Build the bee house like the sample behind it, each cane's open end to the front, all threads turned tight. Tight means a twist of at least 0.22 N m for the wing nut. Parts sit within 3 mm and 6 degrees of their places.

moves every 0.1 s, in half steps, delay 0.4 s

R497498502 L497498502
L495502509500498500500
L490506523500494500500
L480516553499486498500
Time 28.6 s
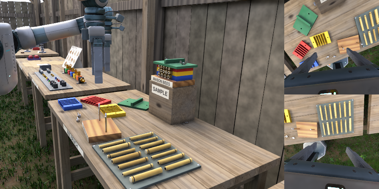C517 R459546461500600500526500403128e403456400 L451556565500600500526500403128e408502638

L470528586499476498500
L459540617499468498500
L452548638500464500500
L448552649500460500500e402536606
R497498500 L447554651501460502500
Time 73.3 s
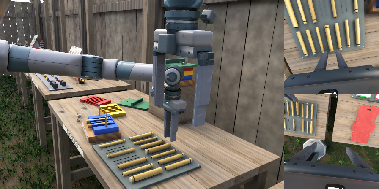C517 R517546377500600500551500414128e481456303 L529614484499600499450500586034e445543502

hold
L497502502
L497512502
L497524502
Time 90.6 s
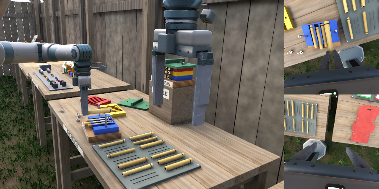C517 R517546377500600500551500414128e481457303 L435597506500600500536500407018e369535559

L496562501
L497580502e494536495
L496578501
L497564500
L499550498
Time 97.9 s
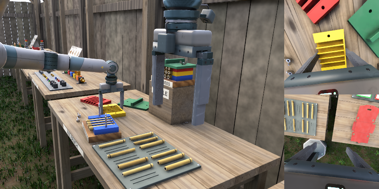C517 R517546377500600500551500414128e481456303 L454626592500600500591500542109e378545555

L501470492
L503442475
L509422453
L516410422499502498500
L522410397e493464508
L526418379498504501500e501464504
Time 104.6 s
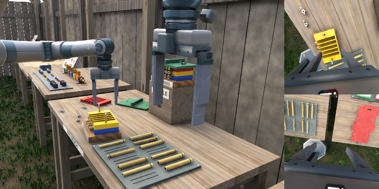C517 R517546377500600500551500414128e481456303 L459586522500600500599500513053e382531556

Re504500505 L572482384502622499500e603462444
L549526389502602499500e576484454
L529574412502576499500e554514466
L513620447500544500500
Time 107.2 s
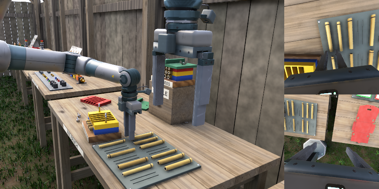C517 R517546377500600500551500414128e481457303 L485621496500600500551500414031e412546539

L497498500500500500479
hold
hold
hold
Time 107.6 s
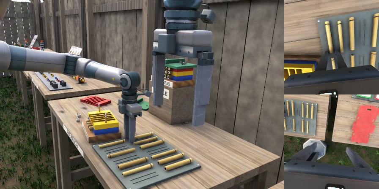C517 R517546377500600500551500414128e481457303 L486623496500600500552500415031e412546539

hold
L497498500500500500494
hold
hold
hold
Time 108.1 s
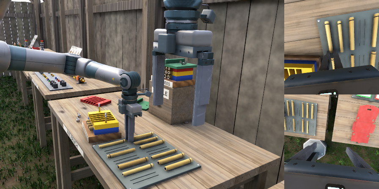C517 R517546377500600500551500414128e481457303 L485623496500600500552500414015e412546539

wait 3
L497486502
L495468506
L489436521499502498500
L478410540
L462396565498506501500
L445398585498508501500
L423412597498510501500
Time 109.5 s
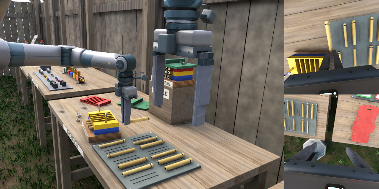C517 R517546377500600500551500414128e481457303 L478603509500600499548499413015e401535548

L346508543500512503500
L353522535500510503500
L365528531500510503500
L393528524
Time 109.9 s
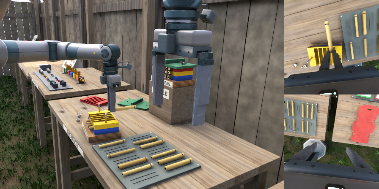C517 R517546377500600500551500414128e481457303 L457597521501600500543500410015e379532557

L422522517500506500500
L456514509
hold
hold
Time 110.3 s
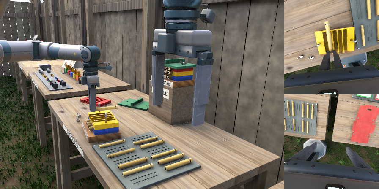C517 R517546377500600500551500414128e481457303 L435601527500600500538500407015e357533560

hold
L497498500
hold
L497500500
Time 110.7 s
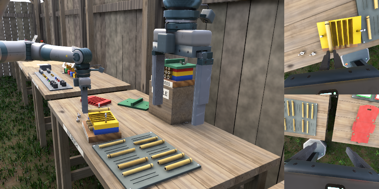C517 R517546377500600500551500414128e481457303 L430603528500600500536500407015e351534560

L499506498e507496500
L500514497
L500524497
L499530498
L497534500
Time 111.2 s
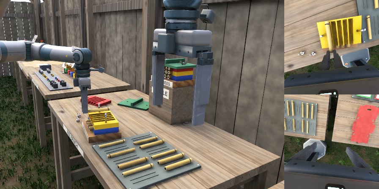C517 R517546377500600500551500414128e481457303 L430603528500600500536500407015e351534560

L500528500
hold
L499506498500500500510
L499500498500500500509
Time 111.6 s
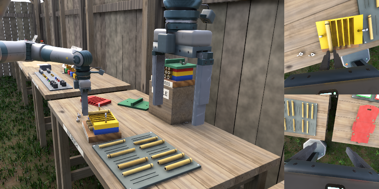C517 R517546377500600500551500414128e481457303 L430607528500600500536500407015e351535560

hold
hold
hold
hold
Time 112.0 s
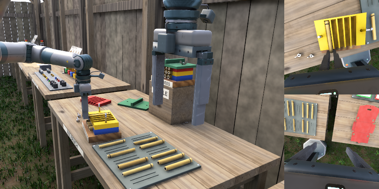C517 R517546377500600500551500414128e481457303 L430610528500600500536500407024e351536560

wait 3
L499498498
hold
hold
L499484498
L500466497
L505432494
L516406485500500500507
L542392465500498500500
L570398444500496500500
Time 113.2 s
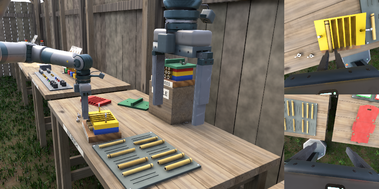C517 R517546377500600500551500414128e481457303 L430608528500600500536500407024e351535560

Re504500505 L595420424501494502500e636466486
L613444411501492502500e654474477
L620470403500490500500e664480464
L623490401500490500500
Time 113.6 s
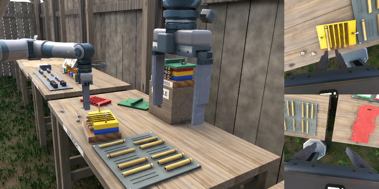C517 R517546377500600500551500414128e481457303 L436593524500600500537500407031e359530560

L621512402500490500500
L620532403499492498500
L615554407500492497500
L611570412500492497500
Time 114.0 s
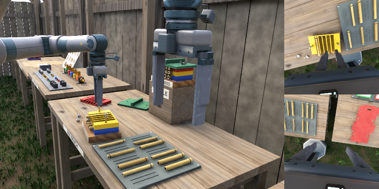C517 R517546377500600500551500414128e481457303 L455587510499600500542500409031e384526556

L607584416500492497500
L602590419500492497500
L594590425500492497500
L584584433
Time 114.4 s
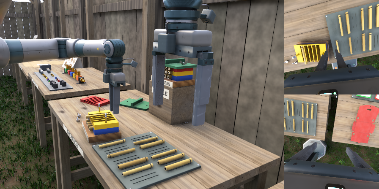C517 R517546377500600500551500414128e480458303 L474594494499600500546501411031e406530545

L568568448499496498500
L549550462
L527530479500498497500
hold
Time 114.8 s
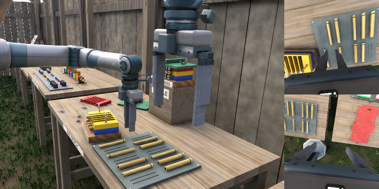C517 R517546377500600500551500414128e480458303 L490608482499600500550501413031e422538533

hold
hold
hold
hold
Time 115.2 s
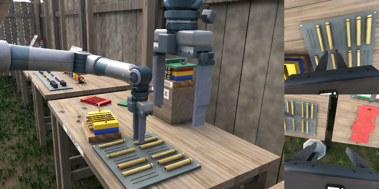C517 R517546377500600500551500414128e480457303 L496614477499600500551501414031e428542527

hold
L497498502
hold
hold
L497498502
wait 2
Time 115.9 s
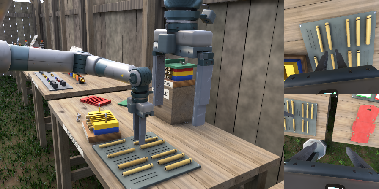C517 R517546377500600500551500414128e480458303 L496615477500600500551500414031e428543527

L500504503
L501514504
L501526504
L500534503
L498536501
L498534501
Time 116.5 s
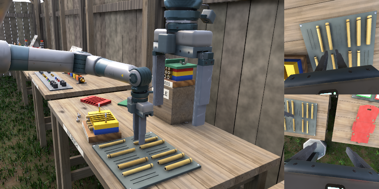C517 R517546377500600500551500414128e480458303 L496615477500600500551500414031e427543527

L497522500
L497510500500498500500
L497502500
hold
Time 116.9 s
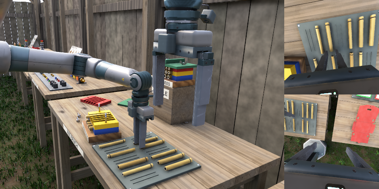C517 R517546377500600500551500414128e480458303 L497620478500600500551500414031e427546527

hold
L498498501499500498479
hold
hold
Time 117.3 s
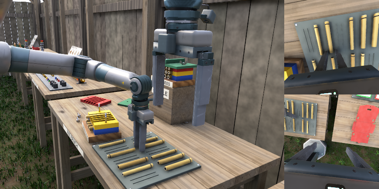C517 R517546377500600500551500414128e480458303 L497623478500600500552500414031e427547526

hold
hold
L497498500500500500494
hold
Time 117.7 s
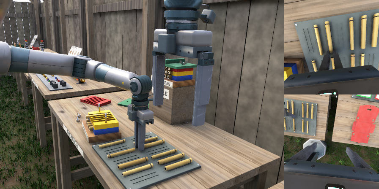C517 R517546377500600500551500414128e480458303 L497623478500600500552500414015e427547527

hold
L496484501
L492466506
L480434520500502500500
L465408537500504500500
L445396560500506500500
L425394580500508500500
L410406597500508503500
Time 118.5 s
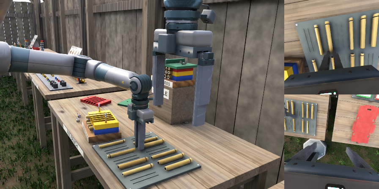C517 R517546377500600500551500414128e480458303 L496620478500600500552500414015e426545528

L401416604500508503500
L395426606500510503500
L386436605501510502500
L378444597500510500500e370464564
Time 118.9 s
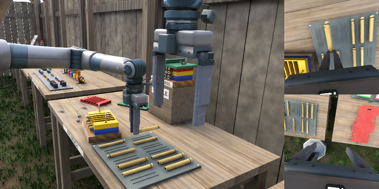C517 R517546377500600500551500414128e480458303 L488604488501600500549500413015e416535539

L366456585501510502500
L356484565500510503500
L353516548500510503500
L364550529500508503500
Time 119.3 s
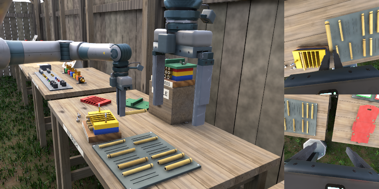C517 R517546377500600500551500414128e480458303 L472592504501600500544500410015e396529551

L382570520498508501500
L411570513
L439558509500504500500
L465534504
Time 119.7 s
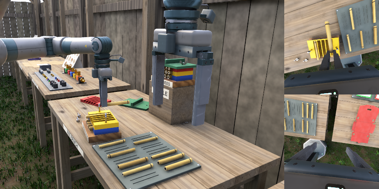C517 R517546377500600500551500414128e481457303 L449591515500600500539500408015e373529558

hold
hold
hold
hold
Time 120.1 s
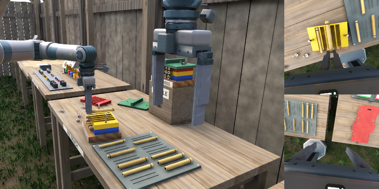C517 R517546377500600500551500414128e481457303 L435601518500600500536500407015e361534560

hold
hold
L499500498
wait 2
L499504498
L499512498
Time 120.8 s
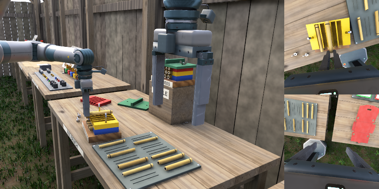C517 R517546377500600500551500414128e481457303 L434603518500600500536500407015e360534560

L499522498
L499530498
L499532498
L499532498
L499522498
L499512498500500500510
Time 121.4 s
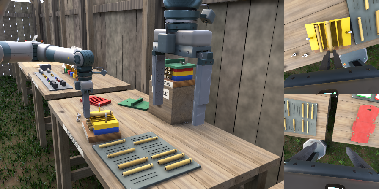C517 R517546377500600500551500414128e481457303 L434605518500600500536500407015e361536560

L499502498500500500509
hold
hold
hold
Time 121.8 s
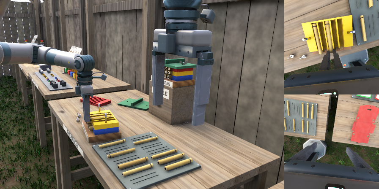C517 R517546377500600500551500414128e481457303 L434610518500600500536500407015e361538560

hold
L499486498
L499468498
L501434494e505468504
L506410485500500500507e521456501
L525418450500498500500e558462496
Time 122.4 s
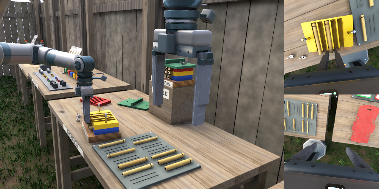C517 R517546377500600500551500414128e481457303 L434610518500600500536500407024e361538560

L547444413500496500500e599478487
L564478383500494500500
L571502370500492500500
L575520364500492500500
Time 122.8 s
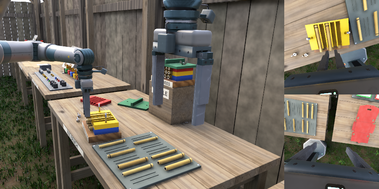C517 R517546377500600500551500414128e481457303 L436599515500600500536500407031e363532560

L574530363500492500500
L572534364500492500500
L570538365499492498500e641532421
L572540367499492498500e632532416
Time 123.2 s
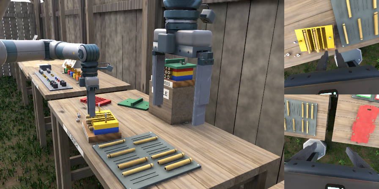C517 R517546377500600500551500414128e481457303 L447597496500600500540500408031e386533555

L570542368499492498500e625532409
L573542368499492498500
L570542368499492498500
L566540376499494498500
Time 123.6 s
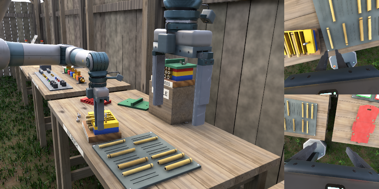C517 R517546377500600500551500414128e481457303 L459603475499600501544501410031e409538543

L560534388499494498500
L547526411
L534520436499496498500
L518512464
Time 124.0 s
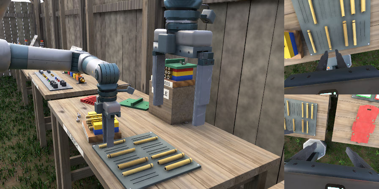C517 R517546377500600500551500414128e481457303 L470610453499600500548501412031e428543526

hold
L501500494
hold
hold
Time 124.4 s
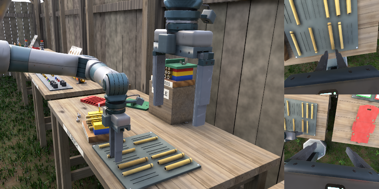C517 R517546377500600500551500414128e481457303 L477614441499600500550501413031e437546515

hold
L500506503
L501514504
L501526504
L500534503
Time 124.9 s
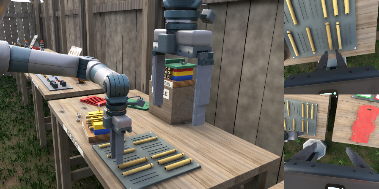C517 R517546377500600500551500414128e481457303 L478615440499600500550500413031e437546515

L497536500
L497532500
L497520500
L498510501
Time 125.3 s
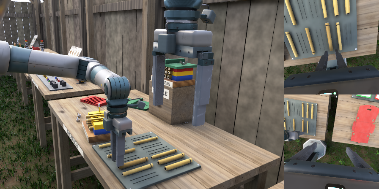C517 R517546377500600500551500414128e481457303 L478618441500600500550500413031e436548515

hold
hold
L497498500499500498479
L497498500
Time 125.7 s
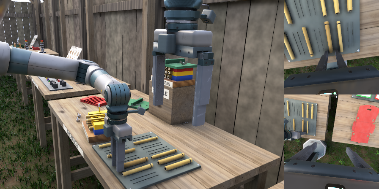C517 R517546377500600500551500414128e481457303 L478622441500600500550500413031e436551514

hold
hold
hold
L498498501502500499494
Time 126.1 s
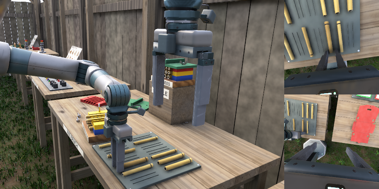C517 R517546377500600500551500414128e481457303 L478623441500600500550500413015e436551514

hold
hold
L497498500500500500500
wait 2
L497486502
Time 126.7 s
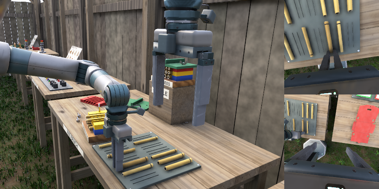C517 R517546377500600500551500414128e481457303 L478623441500600500550500413015e436551514

L495470506
L487442520
L477418535500502500500
L459404562500504500500
L446402584501506502500
L434412604501506502500
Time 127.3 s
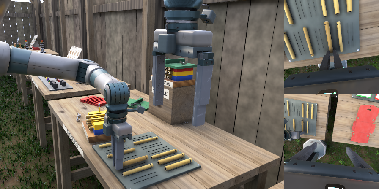C517 R517546377500600500551500414128e481457303 L478619441500600500550500413015e436549515

L429422615501508502500
L424436621500508503500
L422446625500508503500
L418458629500508503500
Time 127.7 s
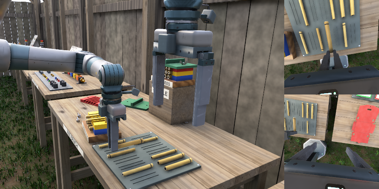C517 R517546377500600500551500414128e481457303 L471604453501600500548500412015e428539527

L419466631500510500500
L417476632500510500500
L417484632500510500500
L421490624501508502500
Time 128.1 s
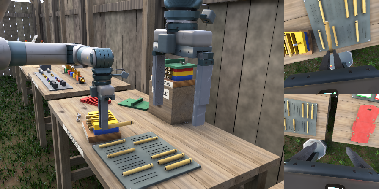C517 R517546377500600500551500414128e481457303 L459595473500600500544500410015e411533543

L428496613501506502500e367492544
L443498589503506500500e395490530
L459498565
L475498537
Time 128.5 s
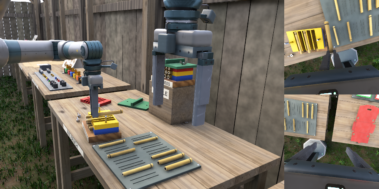C517 R517546377500600500551500414128e481457303 L446592494500600499539499408015e387531555

hold
hold
hold
hold
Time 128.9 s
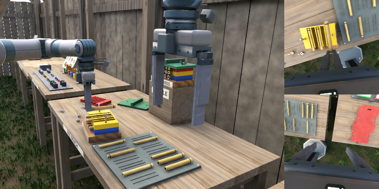C517 R517546377500600500551500414128e481457303 L439592506500600500536500407015e372530559

L499514498
L499534498
L497562500
L497580500
L498576501
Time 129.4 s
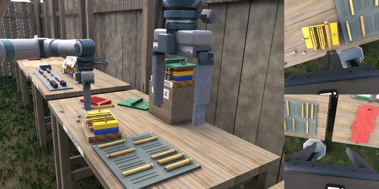C517 R517546377500600500551500414128e481457303 L438592507500600500536500407015e371530559

L499562498
L499544498
L499534498
L497522500
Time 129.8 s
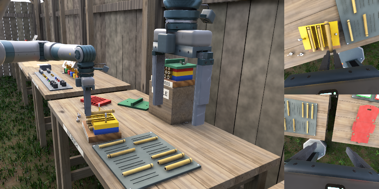C517 R517546377500600500551500414128e481457303 L438601507500600500536500407015e371536558

L497512500500500500510
L497504500500500500509
hold
hold
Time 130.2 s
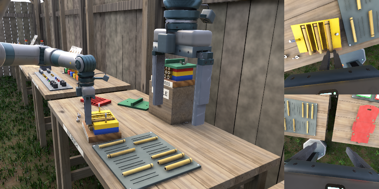C517 R517546377500600500551500414128e481457303 L438609507500600500536500407015e371540558

hold
hold
L499484498
L499464498
L506430495
